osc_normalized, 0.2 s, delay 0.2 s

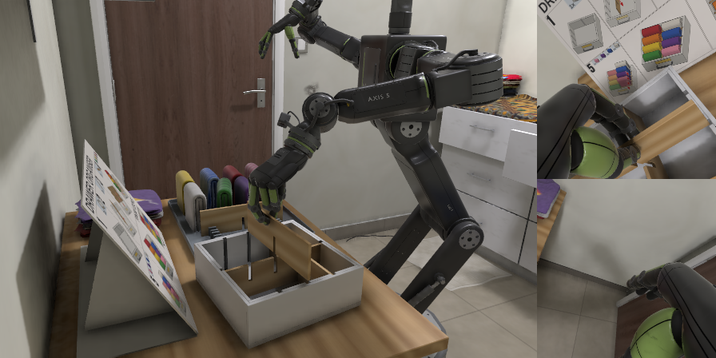R 364 -187 425, 0 0 -100, 100 0 0, 96, tips 15 -12 123, 21 106 124, 4 106 125, -13 107 122, -28 104 102. L 453 560 155, 0 3 -100, -90 -43 -1, 1, tips 15 -39 124, 24 -55 126, 6 -55 125, -10 -42 56, -22 -41 51. Base. Camera 507 1311 488, -7 -94 -32, -100 7 0

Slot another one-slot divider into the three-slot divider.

[0.000, 0.000, 0.000, 0.000, 0.000, 0.000, -1.00, 0.000, 0.000, 0.000, 0.000, 0.000, 0.000, 0.000, 0.000, 0.000, 0.000, 0.000, 0.000, 0.000, 0.000, 0.000, -0.001, 0.004, -0.013, 0.000, 0.000, 0.000, 1.00, 0.000, 0.000, 0.000, 0.000, 0.000, 0.000, 0.000, 0.000, 0.000, 0.000, 0.000, 0.000, 0.000, 0.000, 0.000, 0.000, 0.000, 0.000]
